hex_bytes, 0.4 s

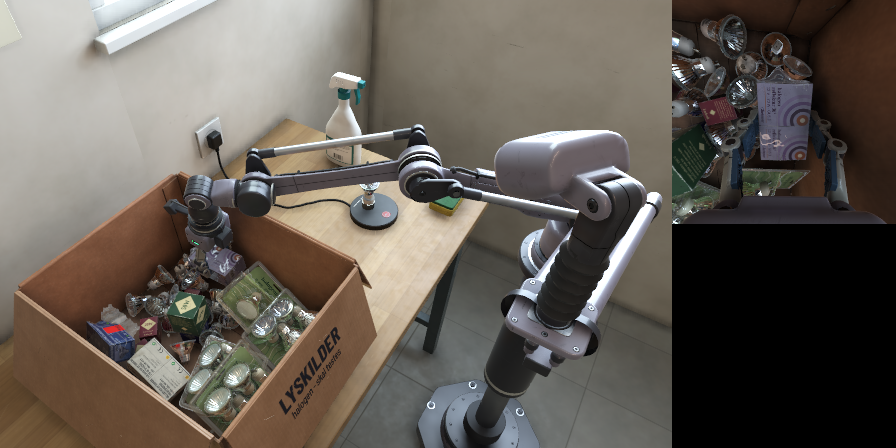R -262 841 713, -8 98 18, 51 -12 85, 60. Camera 1662, 0 72 70, 100 0 0

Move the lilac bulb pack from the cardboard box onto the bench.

8C680B5959227F8831738
